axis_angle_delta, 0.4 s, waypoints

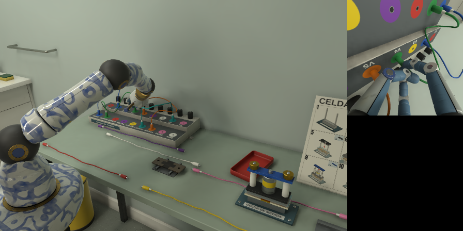R 721 158 89, 39 67 -63, 32 55 77, 8, tips 0 21 120, 7 -1 141, -8 -1 141. Base. Camera -261 -752 626, 75 52 -41, 55 -83 -5

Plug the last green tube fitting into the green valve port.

position: 0.0 -0.1 0.1; rotation: -0.83 0.55 -0.03 0.1; gripper: 1.8; thumb: 0.0 0.0 -0.2; index: 1.2 0.7 0.1; middle: -1.2 0.7 0.1
base: 0.0 0.0 0.0
